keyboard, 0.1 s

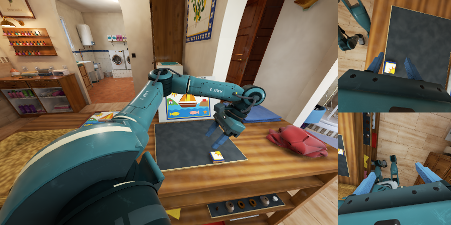R 392 45 -92, 0 100 0, 55 0 -84, 110. L 172 320 339, -44 90 -2, -7 -1 100, 58. Base. Head 57 30. Camera 443, 0 50 87, 100 0 0

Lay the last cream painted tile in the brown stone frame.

B 2 -1 0.0
